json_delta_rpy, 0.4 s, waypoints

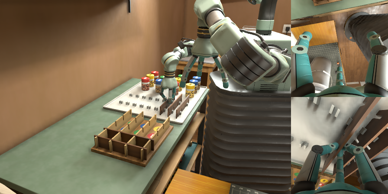R 404 -225 42, 0 0 -100, -94 35 0, 0, tips 0 -11 145, 5 5 145, -5 5 144. L 303 256 328, 0 0 -100, 0 -100 0, 142, tips 0 82 147, 71 -41 147, -71 -41 147. Base. Camera 444 1089 594, 7 -93 -37, -100 -7 0

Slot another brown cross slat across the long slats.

{"right": {"position": {"x": -0.1, "y": 1.0, "z": 25.0}, "grip": 0.26, "thumb": {"thumb_x": 0.0, "thumb_y": 29.0, "thumb_z": -21.0}, "index": {"index_x": -31.1, "index_y": -20.5, "index_z": -33.7}, "middle": {"middle_x": 31.4, "middle_y": -20.4, "middle_z": -32.5}}, "left": {"position": {"x": 0.1, "y": 0.1, "z": -0.1}, "rotation": {"roll": 0.0, "pitch": -0.1, "yaw": 0.0}}}
